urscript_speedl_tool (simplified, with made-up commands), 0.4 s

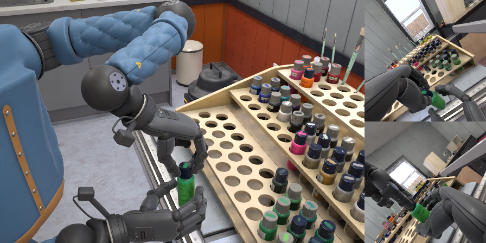R 3 491 515, 52 0 85, 85 -5 -52, 43, tips 17 17 124, 26 76 124, 6 77 124, -15 77 121. L 3 435 519, 11 99 2, -94 11 -34, 16, tips 17 -31 123, 25 -63 124, 6 -63 124, -14 -43 56. Camera 1510, 0 54 84, 100 0 0

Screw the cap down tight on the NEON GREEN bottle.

right: speedl(in_tool([-0.001, -0.003, 0.000, 0.02, 0.02, 0.02]), a=5)
right: rq_move(180)
right: set_thumb([0.000, 0.009, 0.000])
right: set_index([0.000, -0.007, 0.000])
right: set_middle([0.000, -0.005, 0.001])
right: set_ring([0.000, -0.012, 0.000])
left: speedl(in_tool([0.002, 0.002, -0.002, -0.02, -0.13, -0.01]), a=5)
left: rq_move(253)
left: set_thumb([0.000, 0.000, 0.000])
left: set_index([0.000, 0.000, 0.000])
left: set_middle([0.000, 0.000, 0.000])
left: set_ring([0.000, 0.000, 0.000])
